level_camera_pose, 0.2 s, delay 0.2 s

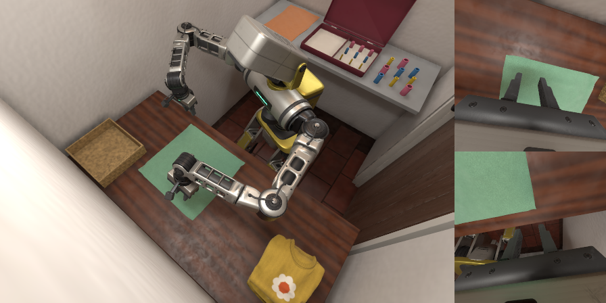R -147 868 733, 17 98 9, -77 7 64, 34. L -146 867 320, -17 98 -10, -77 -6 64, 34. Base. Camera 1811, 3 86 51, 100 -3 0
R463717433517598509423507564034 L464717330483598490423494564034 B500500500

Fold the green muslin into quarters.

R465714433517598510423507564034 L478713318493599492423500563034
